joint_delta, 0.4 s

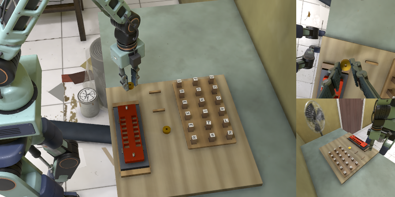R joints 8 28 27 128 -26 29 -80, 392 101 97, 1 0 -100, 88 48 1, 25. Torso joints 409. Base. Camera 324 -823 1162, 9 62 -78, 99 -15 0

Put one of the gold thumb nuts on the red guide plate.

R684500631535411527067476 B500500500
